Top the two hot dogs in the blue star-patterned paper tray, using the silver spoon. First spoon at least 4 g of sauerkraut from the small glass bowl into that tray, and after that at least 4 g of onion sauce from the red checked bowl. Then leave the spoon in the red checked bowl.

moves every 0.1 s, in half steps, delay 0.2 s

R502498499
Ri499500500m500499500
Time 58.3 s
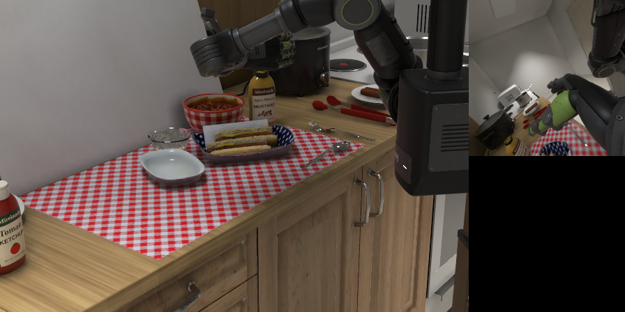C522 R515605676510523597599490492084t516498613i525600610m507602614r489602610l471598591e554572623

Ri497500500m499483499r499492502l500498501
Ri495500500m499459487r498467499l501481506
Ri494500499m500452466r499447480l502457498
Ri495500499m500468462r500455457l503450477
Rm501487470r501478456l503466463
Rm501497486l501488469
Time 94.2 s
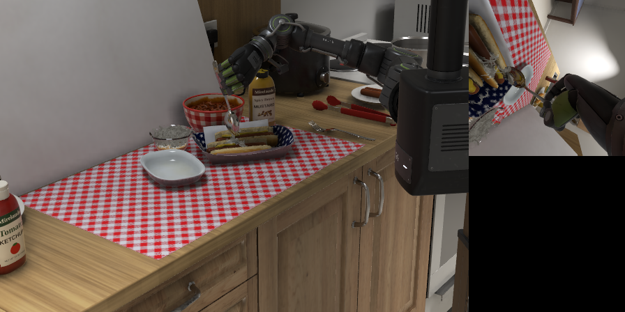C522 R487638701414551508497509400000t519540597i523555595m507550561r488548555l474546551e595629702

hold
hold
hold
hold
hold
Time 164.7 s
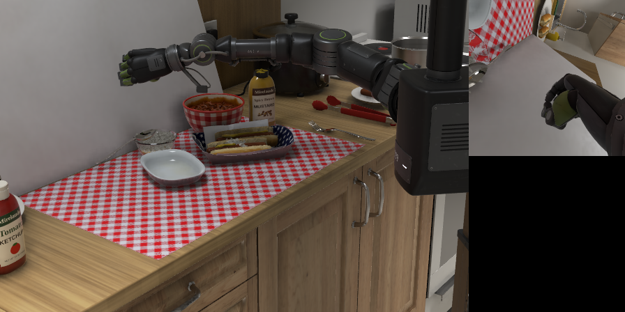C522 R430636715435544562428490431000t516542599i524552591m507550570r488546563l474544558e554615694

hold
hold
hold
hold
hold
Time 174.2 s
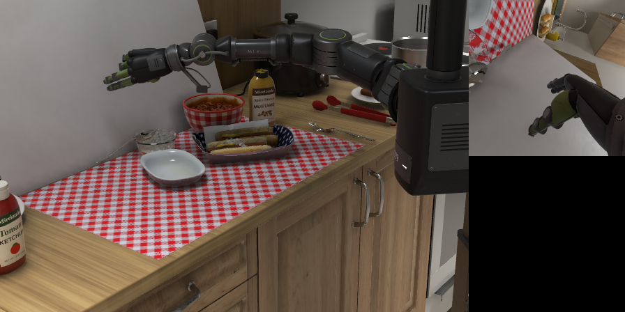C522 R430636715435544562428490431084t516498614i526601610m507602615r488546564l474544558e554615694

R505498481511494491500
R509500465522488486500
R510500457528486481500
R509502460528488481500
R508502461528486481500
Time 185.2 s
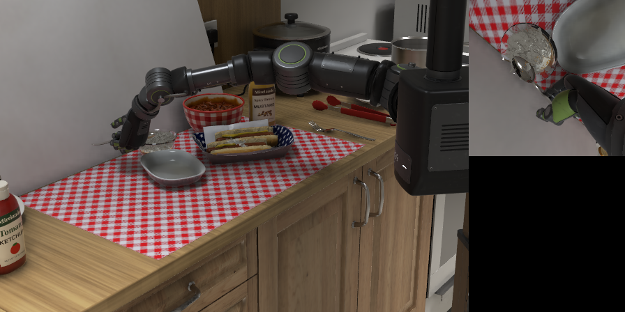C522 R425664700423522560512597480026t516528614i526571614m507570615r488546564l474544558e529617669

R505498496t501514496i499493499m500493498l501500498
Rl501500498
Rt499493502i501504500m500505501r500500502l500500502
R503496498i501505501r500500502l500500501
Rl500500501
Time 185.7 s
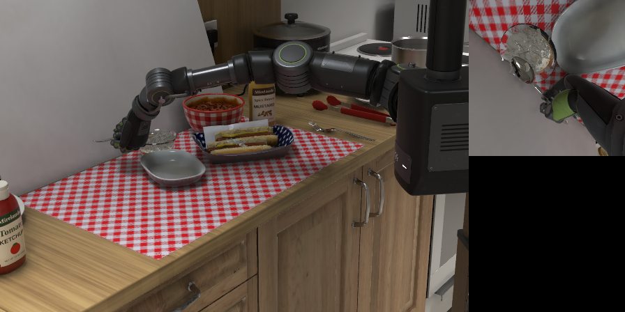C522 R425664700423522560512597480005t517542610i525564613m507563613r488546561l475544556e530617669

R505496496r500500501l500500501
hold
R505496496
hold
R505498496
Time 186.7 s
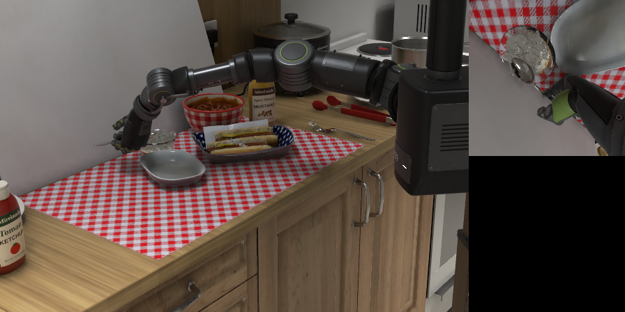C522 R426664699423522560512597480022t516531613i526569614m507570614r488546563l474544558e530616670

R503496498
hold
R505498496
hold
R503496498
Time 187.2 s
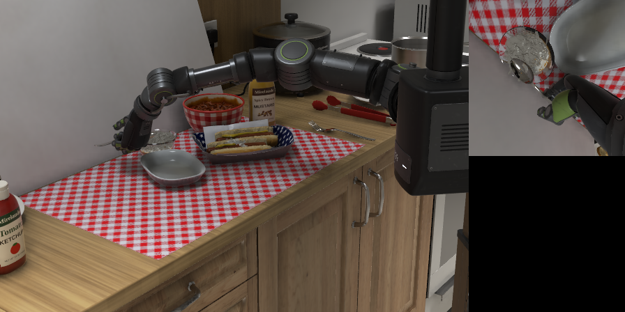C522 R426664699423522560512597480022t516531613i526569614m507570614r488546563l474544558e531616670

hold
hold
hold
hold
hold
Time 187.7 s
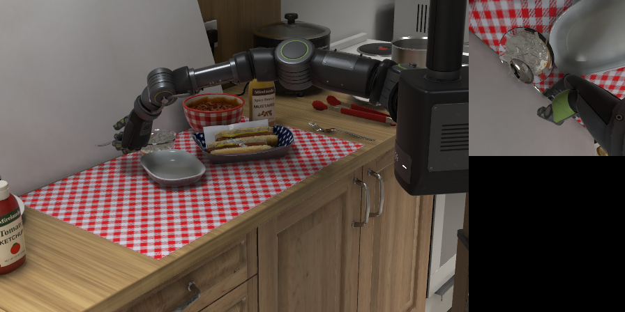C522 R426664699423522560512597480022t516531613i526569614m507570614r488546563l474544558e531615671

hold
hold
hold
hold
hold
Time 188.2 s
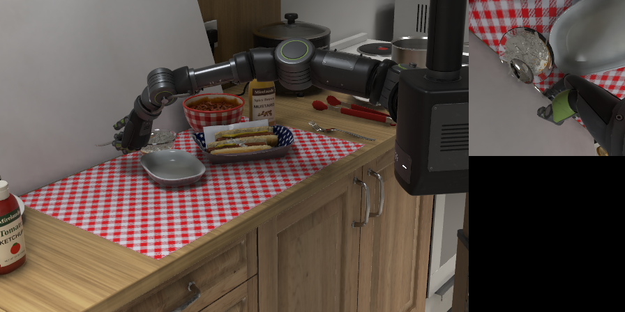C522 R426664699423522560512597480022t516531613i526569614m507570614r488546563l474544558e531615671

hold
hold
hold
hold
hold
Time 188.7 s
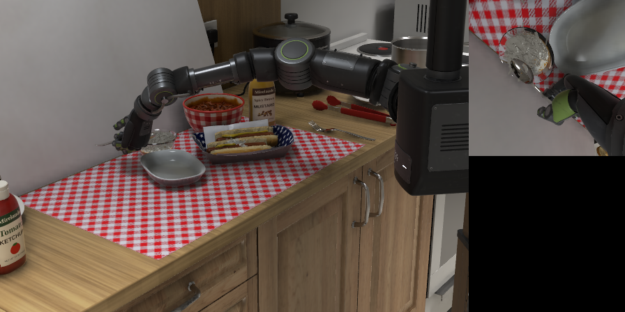C522 R426664699423522560512597480022t516531613i526569614m507570614r488546563l474544558e531615671

hold
hold
hold
hold
hold
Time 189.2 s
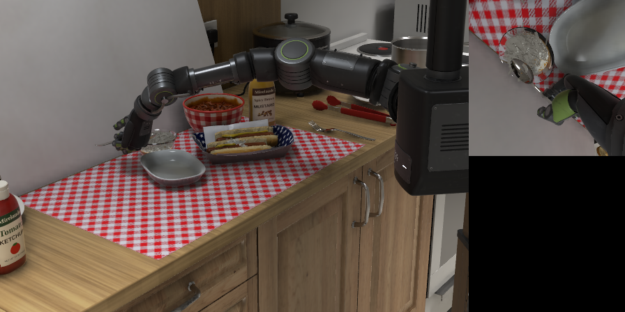C522 R426664699423522560512597480022t516531613i526569614m507570614r488546563l474544558e531615671

hold
hold
hold
hold
hold
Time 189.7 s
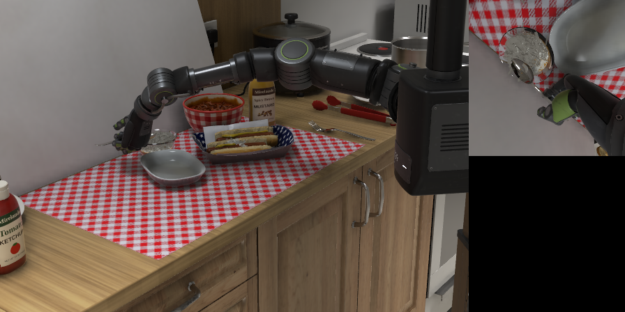C522 R426664699423522560512597480022t516531613i526569614m507570614r488546563l474544558e531615671

hold
hold
hold
hold
hold
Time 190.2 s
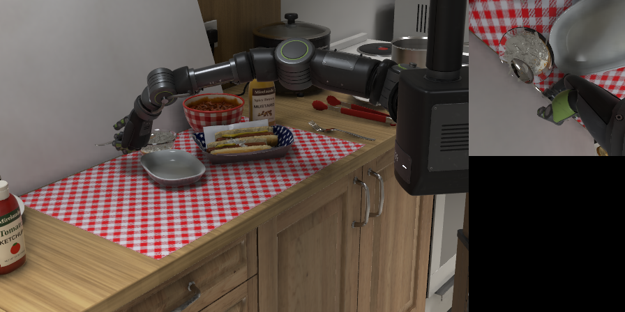C522 R426664699423522560512597480022t516531613i526569614m507570614r488546563l474544558e531615671

hold
hold
hold
hold
hold
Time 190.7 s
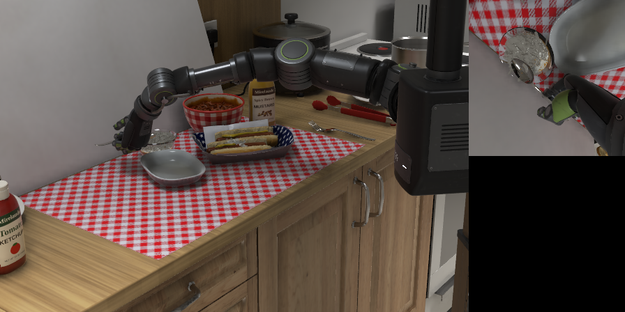C522 R426664699423522560512597480022t516531613i526569614m507570614r488546563l474544558e531615671

hold
hold
hold
hold
hold
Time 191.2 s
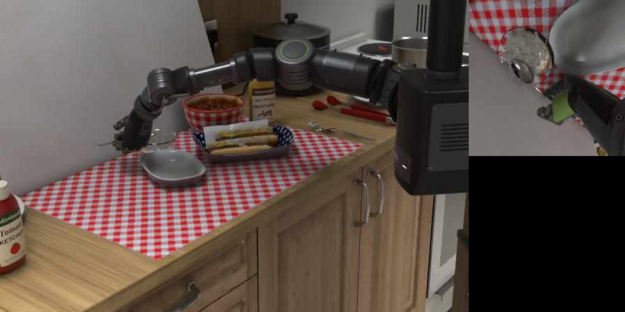C522 R426664699423522560512597480022t516531613i526569614m507570614r488546563l474544558e531615671

hold
hold
hold
hold
hold
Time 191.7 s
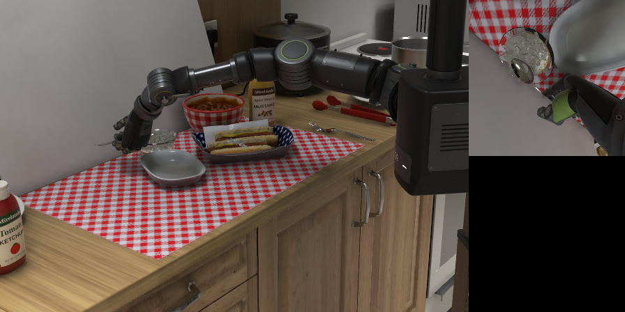C522 R426664699423522560512597480022t516531613i526569614m507570614r488546563l474544558e531615671

hold
hold
hold
hold
hold
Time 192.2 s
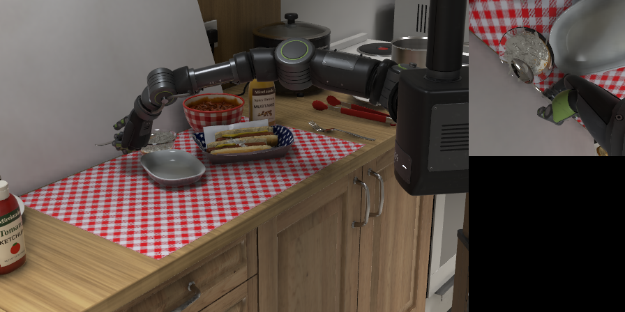C522 R426664699423522560512597480022t516531613i526569614m507570614r488546563l474544558e531615671

hold
hold
hold
hold
hold
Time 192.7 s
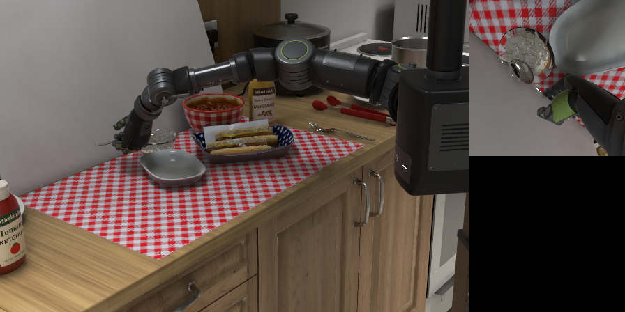C522 R426664699423522560512597480022t516531613i526569614m507570614r488546563l474544558e531615671

hold
hold
hold
hold
hold
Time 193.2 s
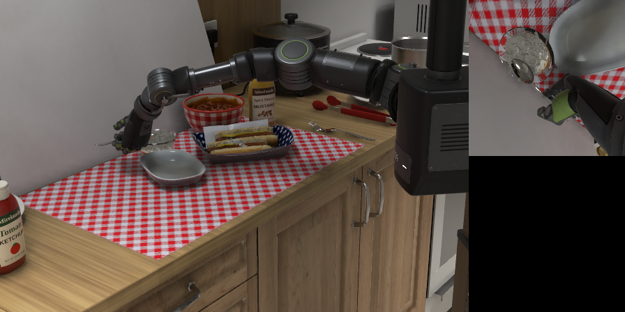C522 R426664699423522560512597480022t516531613i526569614m507570614r488546563l474544558e531615671

hold
hold
hold
hold
hold
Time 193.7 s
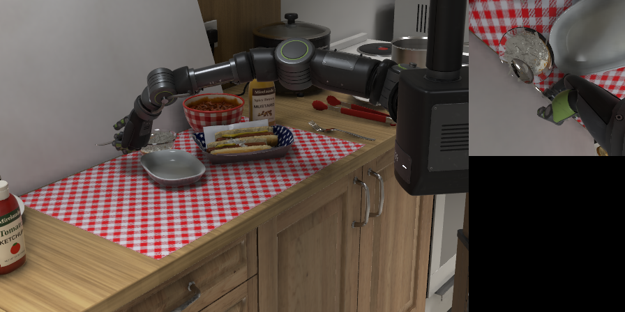C522 R426664699423522560512597480022t516531613i526569614m507570614r488546563l474544558e531615671

hold
hold
hold
hold
hold
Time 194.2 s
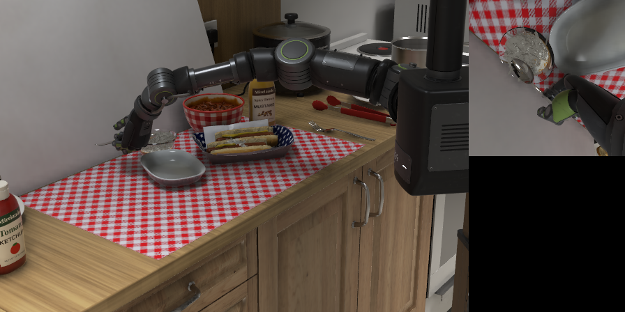C522 R426664699423522560512597480022t516531613i526569614m507570614r488546563l474544558e531615671

hold
hold
hold
hold
hold
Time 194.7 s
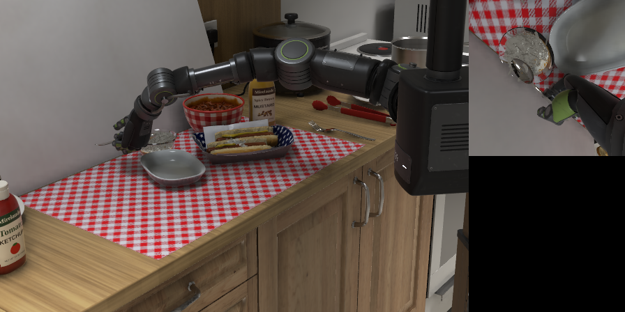C522 R426664699423522560512597480022t516531613i526569614m507570614r488546563l474544558e531615671

hold
hold
hold
hold
hold
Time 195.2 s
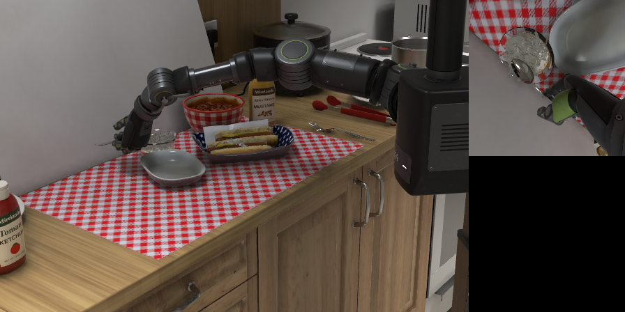C522 R426664699423522560512597480022t516531613i526569614m507570614r488546563l474544558e531615671

hold
hold
hold
R502498499500500503500
R503498498492500509500
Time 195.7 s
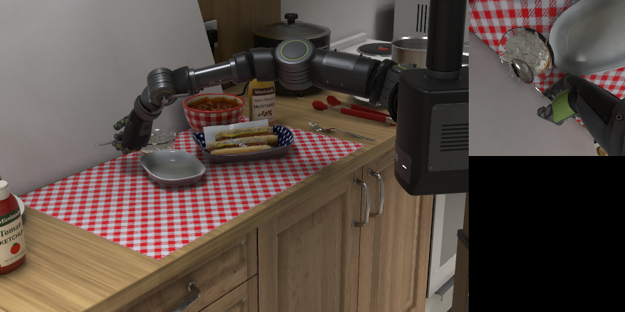C522 R426664699423522560512597480022t516531613i526569614m507570614r488546563l474544558e531615671

R504498499484500515500
R507496499480500520500
R509498498480500520500
R512496493484498515500
R514496489491498507500
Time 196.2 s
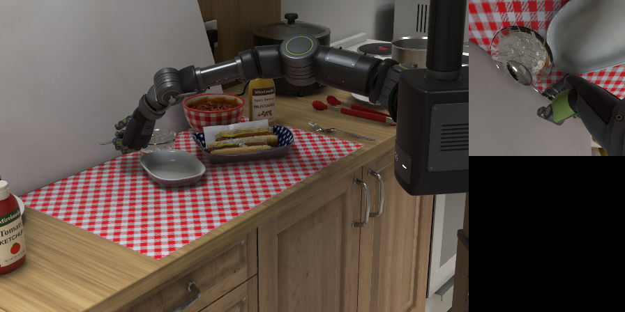C522 R427664699421520558501595469022t516531613i526569614m507570614r488546563l474544558e534614676

R517496487
R519498485
R517496487
R519496488
R517498492
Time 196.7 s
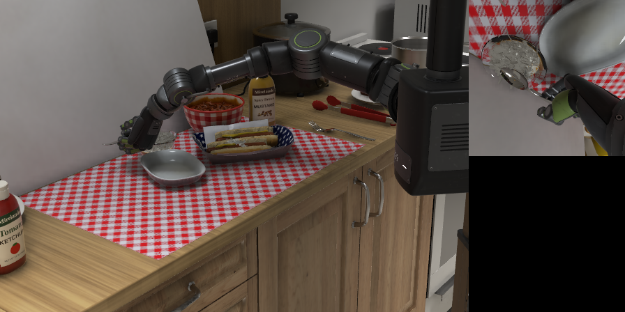C522 R430664696420519556497593464022t516531613i526569614m507570614r488546563l474544558e539613682

R514498492
hold
hold
hold
hold
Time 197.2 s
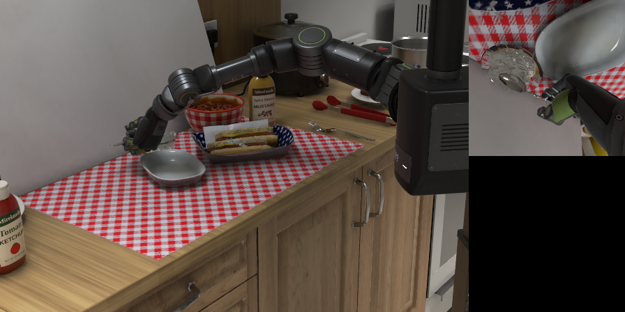C522 R433664695420519557497593464022t516531613i526569614m507570614r488546563l474544558e542611684

hold
hold
hold
hold
hold
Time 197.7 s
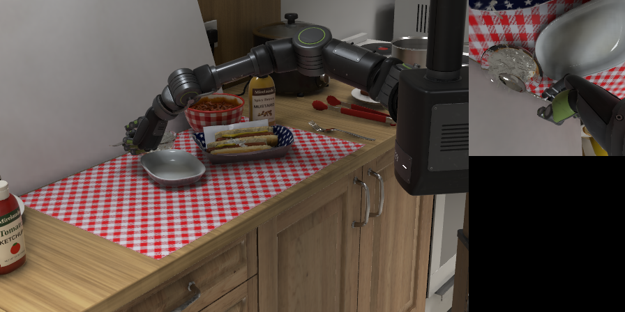C522 R433664695420519556497593464022t516531613i526569614m507570614r488546563l474544558e542611684

hold
hold
hold
hold
hold
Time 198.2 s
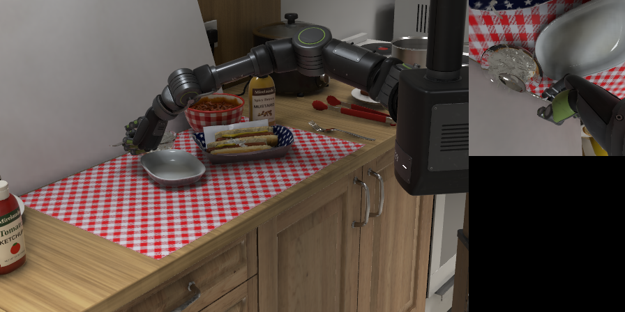C522 R433664695420519556497593464022t516531613i526569614m507570614r488546563l474544558e542611684

R502496499t500502500i500497499m500497500
R502494499t500504500i500495499m500495500
R503492498i500497499
R503490498t500504500i500501500m500495500
R503492498t500503500m500495500
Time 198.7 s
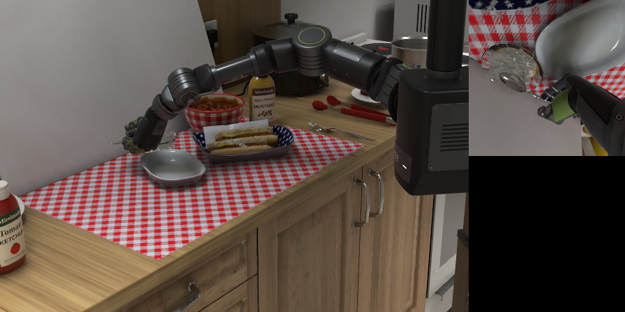C522 R433663695420519556497593464017t516533613i526566613m507567614r488546563l474544558e542611684

R502492499t500503500i500502501m500495500
R502492499t500504501i500502501m500495500
R502492499t500504500m500494499
R503492498t500505500i500497500m500494500
Rt500506499i500495499m500495499
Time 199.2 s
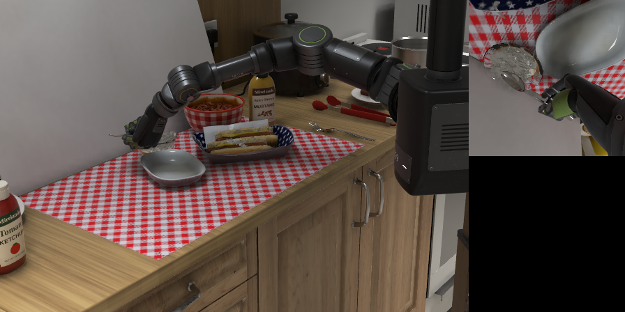C522 R433662695420519556497593464010t516538614i526568614m507560615r488546563l474544558e542611684

Rt500504500m500500499
Rt500500499i500497500m500501500
R500496497
R500494497t500499500i500498500m500499500
R503490498i500495499
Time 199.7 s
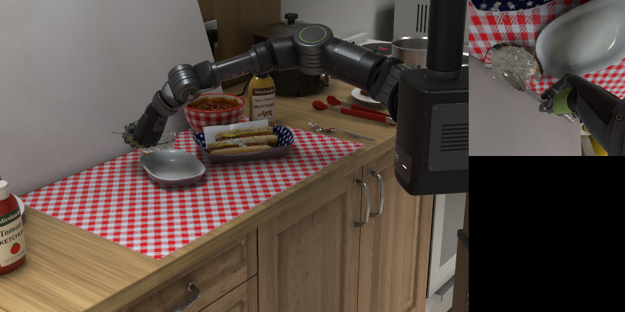C522 R433661695420519557497593464004t516541614i526564613m507559615r488546563l474544558e542611684

R503486498i500495499
R503482498
R502482499t501502499i500499500m500498499
R502486499t502516494i499495499m499492497r500500499l500500499
Rt505530485i498489496m498486493r500500497l500500498
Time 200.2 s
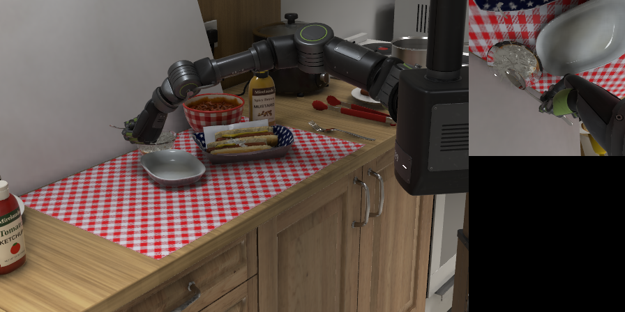C522 R433659695420519556497593464002t516540614i526558612m507558615r488546563l474544558e543610684

Rt506537478i497483493m498482490
Rl501500498
Ri497483493m496482490r500500498l501500498
Rt508535479r500500498
Rt509535479m498481489r500500498l500500498
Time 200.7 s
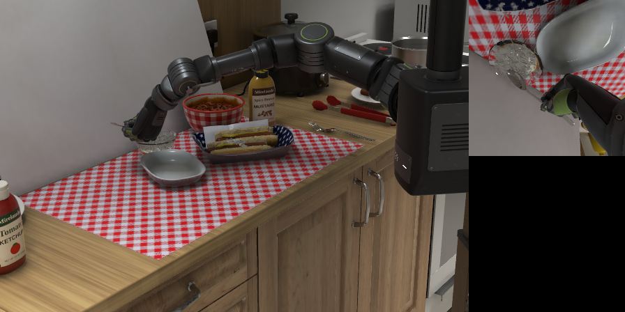C522 R433658695420519556497593464000t514544612i523557611m507556614r488546561l475544556e543610684

hold
Rr500500498l500500498
hold
hold
Rr500501498
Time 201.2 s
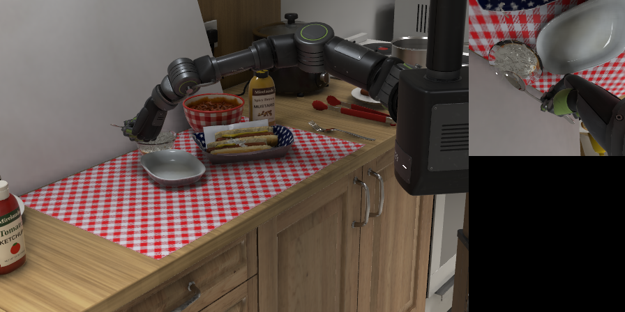C522 R433658695420519556497593464000t514544612i524556611m507556614r488546558l475544553e543610684

hold
hold
hold
hold
hold
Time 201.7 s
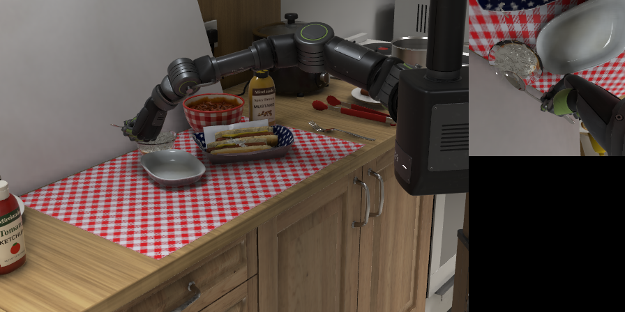C522 R433658695420519556497593464000t514544612i524556611m507556614r488547556l475544552e543610684

hold
hold
hold
hold
hold
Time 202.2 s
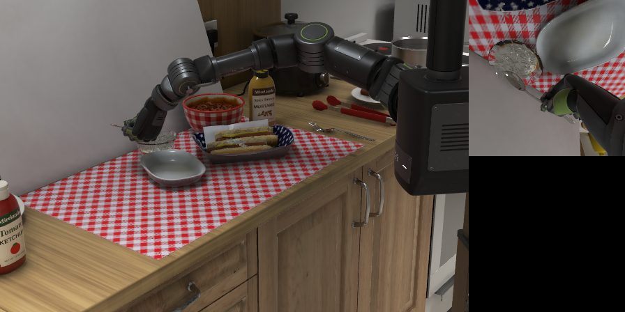C522 R433658695420519556497593464000t514544612i524556611m507556614r488547556l475544552e543610684

hold
Rt510535479r500501499l500501499
hold
hold
hold
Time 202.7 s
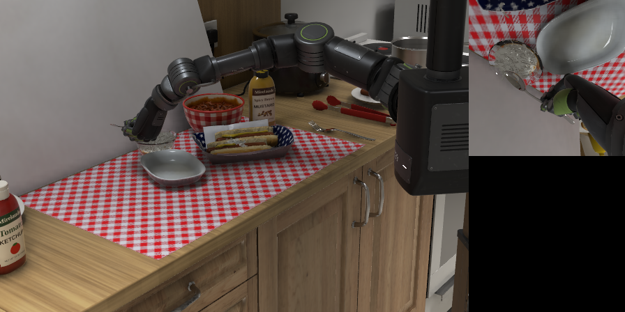C522 R433658695420519556497593464000t515544612i524556611m507556614r488548555l475544552e543610684

hold
hold
hold
hold
hold
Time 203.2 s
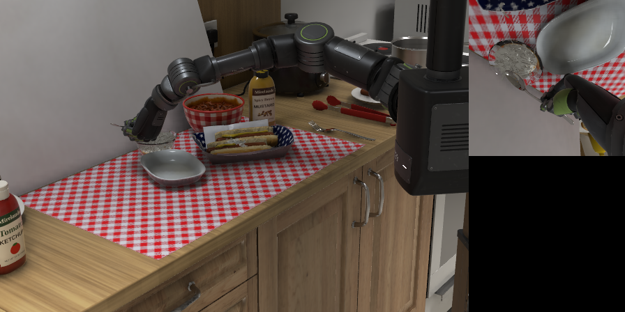C522 R433658695420519556497593464000t515543612i525556611m507556614r488548555l475545551e543610684

hold
hold
hold
hold
hold
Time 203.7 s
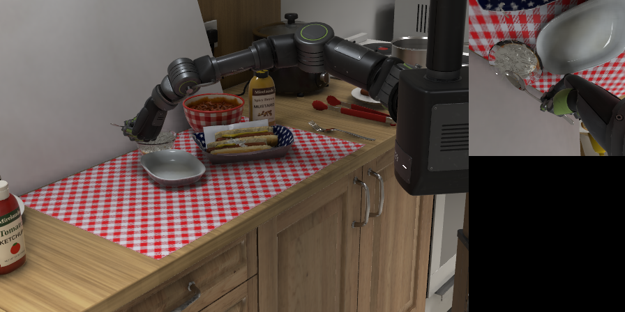C522 R433658695420519556497593464000t515543612i525556611m507556614r488548555l475545551e543610684

hold
hold
Rm498480488l500501500
hold
hold
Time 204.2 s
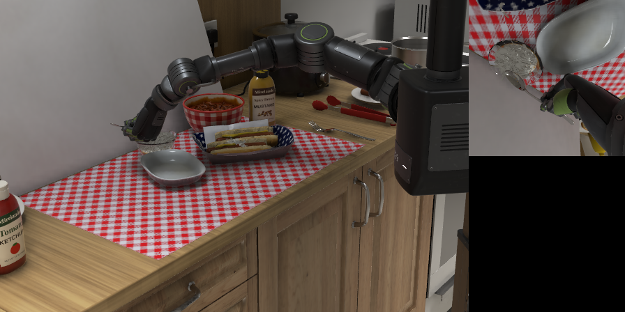C522 R433658695420519556497593464000t515543612i525556611m507556614r488548555l475545551e543610684

hold
hold
hold
hold
hold
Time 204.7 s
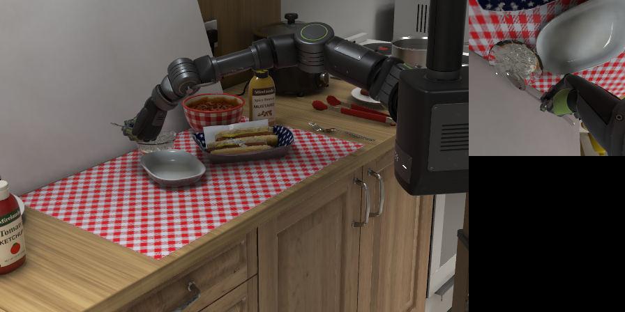C522 R433658695420519556497593464000t515543612i525556611m506556614r488548555l475546551e543610684

hold
hold
hold
hold
hold
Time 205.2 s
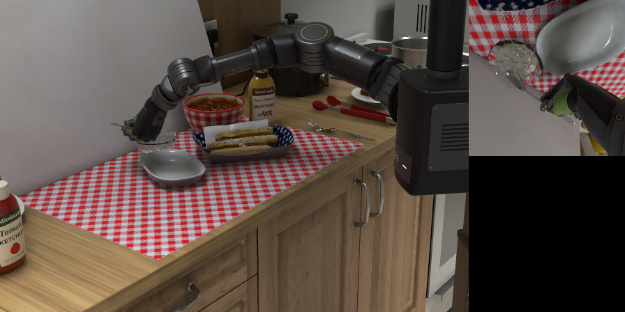C522 R433658695420519556497593464000t515543612i525556611m506556614r488548555l475546551e543610684

hold
hold
hold
hold
hold
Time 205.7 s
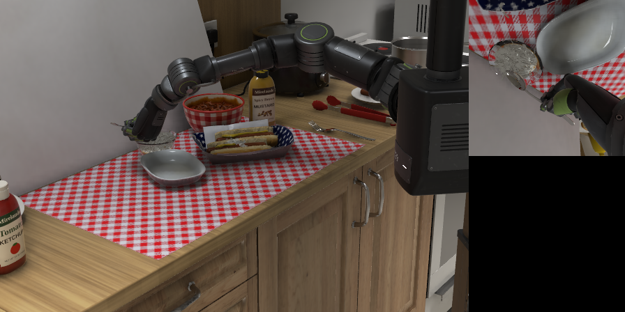C522 R433658695420519556497593464000t515543612i525556611m506556614r488548555l475546551e543610684

hold
hold
hold
hold
hold
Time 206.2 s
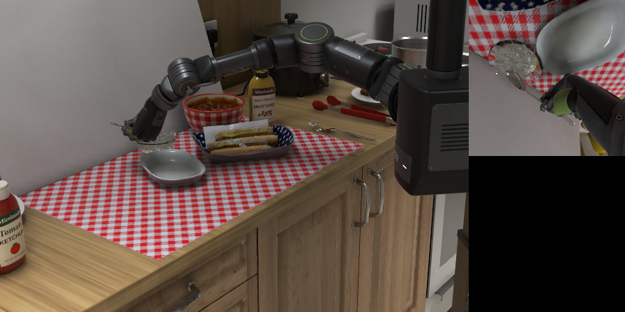C522 R433658695420519556497593464000t515543612i525556611m506556614r488548555l475546551e543610684

hold
hold
hold
hold
Rt509535480
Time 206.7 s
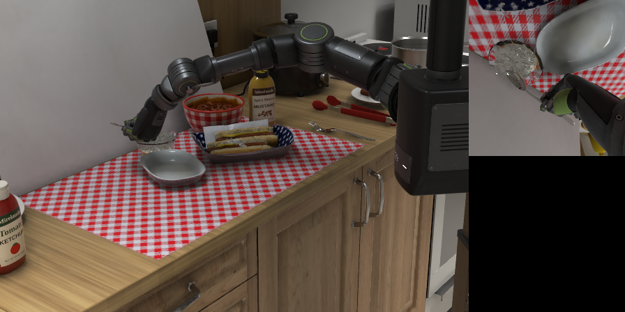C522 R433658695420519556497593464000t515543612i525556611m506556614r488548555l475546551e543610684

hold
hold
hold
hold
hold
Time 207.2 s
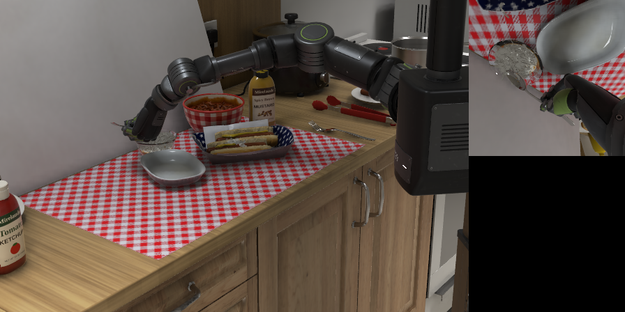C522 R433658695420519556497593464000t515543612i525556611m506556614r488548555l475546551e543610684

hold
hold
hold
hold
hold
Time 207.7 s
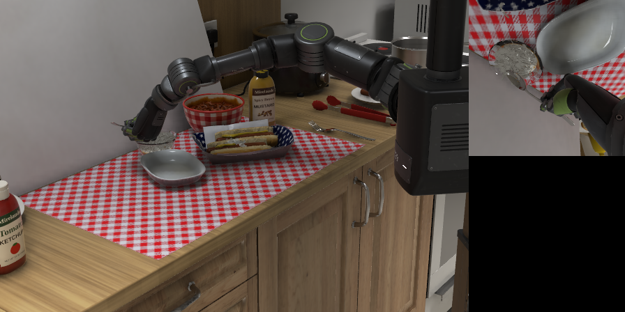C522 R433658695420519556497593464000t515543612i525556611m506556614r488548555l475546551e543610684

hold
hold
hold
hold
hold
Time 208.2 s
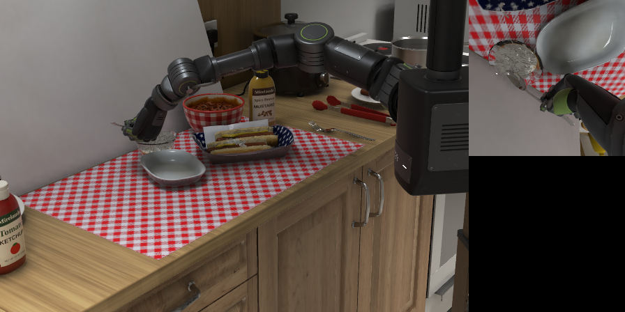C522 R433658695420519556497593464000t515543612i525556611m506556614r488548555l475546551e543610684

hold
hold
hold
hold
hold
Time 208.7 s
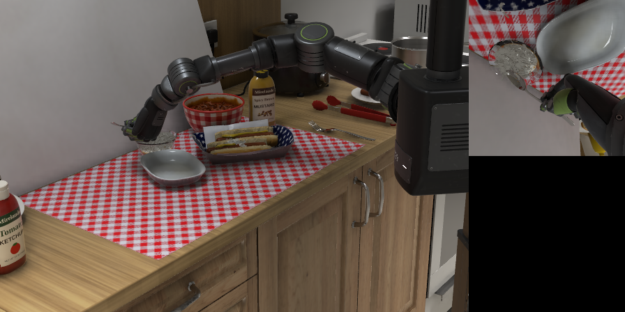C522 R433658695420519556497593464000t515543612i525556611m506556614r488548555l475546551e543610684

hold
hold
hold
R503498498t508532483i498486494m498482489
R503500498t506524489i499490496m499485491l499500499
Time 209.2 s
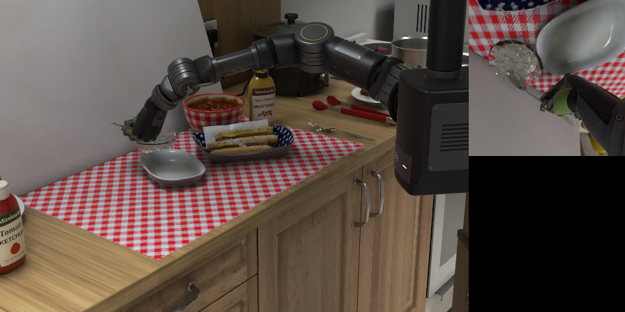C522 R433658695420519556497593464000t515543612i525556611m506556614r488548555l475546551e543610684

R502502499501500502500t505516494i500493498m499489494
R502502499500498503500t504512496i500495498m499491495
R502502499500492503500t502509498i499497499m500493497
R504502499501486504500t501507498i499498499m500495498
R506502501501482507500t501507498m500496498l501500501
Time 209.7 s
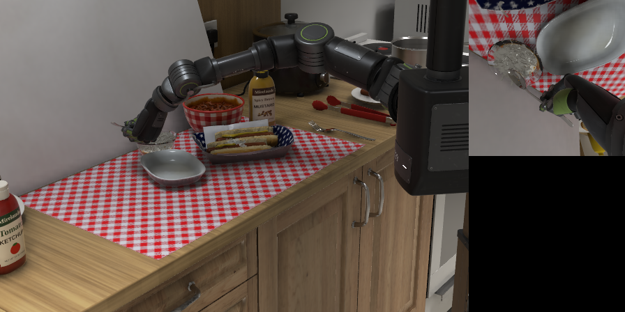C522 R433659695419518556496593464000t516542613i526557611m506556614r488548555l473546550e543610685

R504502502500478510500t501506498i500499500m500496498r500500501
R502500503500478510500t501505499r500499502l501500502
R504500502502478509500t501504499m500496499l500499502
R504500502502478509500m499497499r500499502l500499502
R503500500502476509500i500499500r500500502
